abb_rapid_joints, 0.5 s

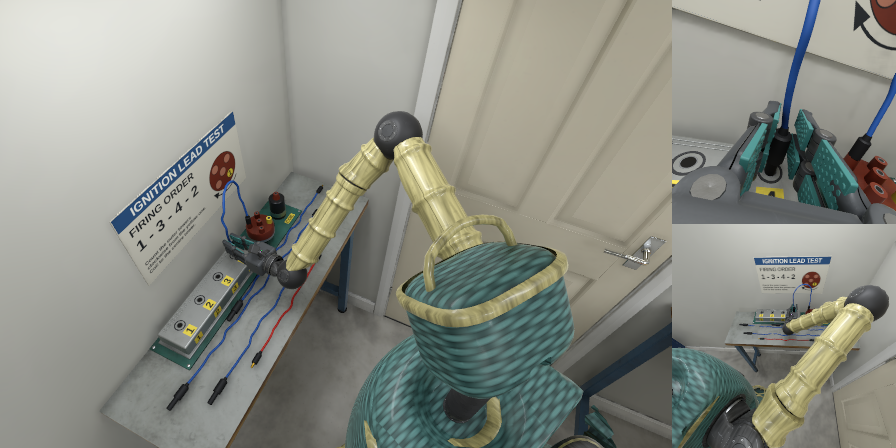R joints 112 17 36 117 -9 72 -38, 808 24 125, 94 31 -13, 32 -95 -1, 19. Torso joints 670. Base. Camera 31 272 1129, 49 -42 -76, -62 -78 3
MoveAbsJ [112.5,16.8,36.0,116.9,-9.4,71.7,-38.5], vmax, fine, tool0;
g_MoveTo 19.4;
Set_torso [670.2];
Set_base [0.0,0.0,0.0];

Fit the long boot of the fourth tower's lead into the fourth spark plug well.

MoveAbsJ [109.6,16.6,35.8,115.2,-10.8,72.1,-37.9], vmax, fine, tool0;
g_MoveTo 0.0;
